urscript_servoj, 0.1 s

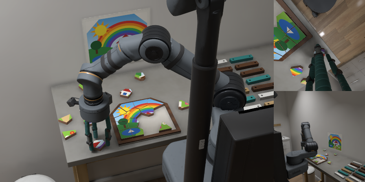R joints 18 -88 46 85 -15 57 140, 356 356 806, 0 0 -100, -100 -8 0, 53. Torso joints 675. Base. Camera -728 488 1947, 74 -19 -64, -27 -96 -2
servoj([0.3130, -1.5344, 0.7974, 1.4873, -0.2615, 0.9958, 2.4466])
rq_move(149)
set_torso([0.675])
set_base([0.000, 0.000, 0.0000])

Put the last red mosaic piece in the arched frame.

servoj([0.3070, -1.5339, 0.8021, 1.4860, -0.2716, 0.9979, 2.4576])
rq_move(229)
